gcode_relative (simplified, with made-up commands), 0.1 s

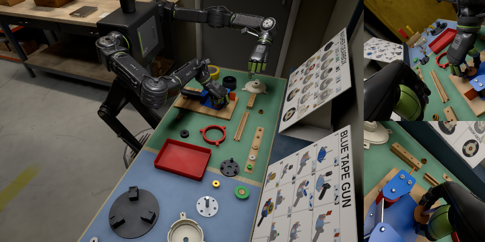R 476 -68 37, 0 -3 -100, 100 0 0, 33, tips 15 22 124, 24 70 125, 6 71 125, -10 42 56, -22 42 51. L 599 15 170, -2 -26 -97, 9 96 -26, 0, tips 21 -44 80, 17 -48 124, 6 -43 75, -10 -40 66, -22 -39 60. Base. Camera 712 -921 799, -33 63 -70, 92 40 -7

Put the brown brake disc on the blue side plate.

T1 G91 G1 X0.0 Y0.0 Z0.0 A0.0 B0.0 C0.0 S32.8
T1 M100 (thumb) 0.0 -4.0 0.0
T1 M100 (index) 0.2 3.0 0.0
T1 M100 (middle) 0.0 3.1 0.1
T1 M100 (ring) 0.0 -1.8 0.0
